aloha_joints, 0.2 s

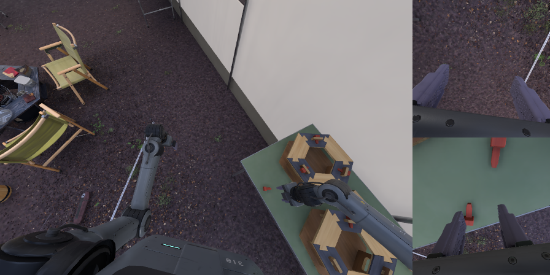R joints 22 76 -61 115 -59 -28 0, 274 -387 875, 0 0 -100, -89 -46 0, 50. L joints -3 1 4 104 6 -100 -10, 410 284 876, 0 0 -100, 0 100 0, 94. Torso joints 549. Base. Camera 214 11 1656, 35 7 -93, 19 -98 0
[-0.061, 0.015, 0.067, 1.808, 0.102, -1.749, -0.166, 1.00, 0.379, 1.319, -1.065, 2.012, -1.038, -0.486, 0.008, 0.53, 0.549, 0.000, 0.000, 0.000]

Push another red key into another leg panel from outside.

[-0.061, 0.013, 0.067, 1.805, 0.102, -1.746, -0.167, 1.00, 0.382, 1.177, -1.064, 1.981, -1.101, -0.584, 0.232, 0.53, 0.550, 0.000, 0.000, 0.000]
